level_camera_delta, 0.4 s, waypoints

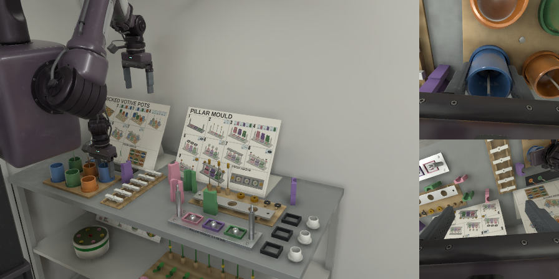R -255 308 1296, 0 100 0, -75 0 67, 110. L -447 687 1396, 1 100 1, -87 0 49, 55. Base. Camera 729, -1 37 93, 100 3 0

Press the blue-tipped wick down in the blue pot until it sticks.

R500500502500500500500 L499500500500500501498 B500500500
